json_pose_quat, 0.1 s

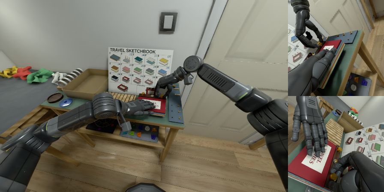R 590 -68 880, -1 4 -100, 22 97 4, 15, tips 15 31 125, 25 62 126, 7 61 126, -9 40 66, -22 39 59. L 453 55 832, 9 -8 -99, -67 73 -12, 30, tips 56 -104 75, 27 -143 96, 4 -153 102, -18 -145 98, -40 -123 85. Base. Head 4 33. Camera 171 6 1258, 73 6 -68, 7 -100 -1
{"right": {"position": [0.590, -0.068, 0.880], "rotation": [0.006, -0.112, -0.994, -0.019], "gripper": 0.015, "thumb": [0.015, 0.031, 0.125], "index": [0.025, 0.062, 0.126], "middle": [0.007, 0.061, 0.126], "ring": [-0.009, 0.040, 0.066], "little": [-0.022, 0.039, 0.059]}, "left": {"position": [0.453, 0.055, 0.832], "rotation": [0.027, -0.363, 0.930, -0.054], "gripper": 0.030, "thumb": [0.056, -0.104, 0.075], "index": [0.027, -0.143, 0.096], "middle": [0.004, -0.153, 0.102], "ring": [-0.018, -0.145, 0.098], "little": [-0.040, -0.123, 0.085]}, "base": [0.000, 0.000, 0.000], "head": [0.068, 0.571]}

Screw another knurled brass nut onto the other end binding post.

{"right": {"position": [0.591, -0.068, 0.879], "rotation": [0.008, -0.094, -0.995, -0.023], "gripper": 0.000, "thumb": [0.015, 0.037, 0.124], "index": [0.024, 0.062, 0.125], "middle": [0.007, 0.060, 0.125], "ring": [-0.009, 0.041, 0.066], "little": [-0.021, 0.039, 0.059]}, "left": {"position": [0.452, 0.058, 0.821], "rotation": [0.010, -0.364, 0.931, -0.024], "gripper": 0.015, "index": [0.027, -0.143, 0.097], "middle": [0.005, -0.131, 0.121], "ring": [-0.018, -0.144, 0.098], "little": [-0.040, -0.122, 0.086]}}
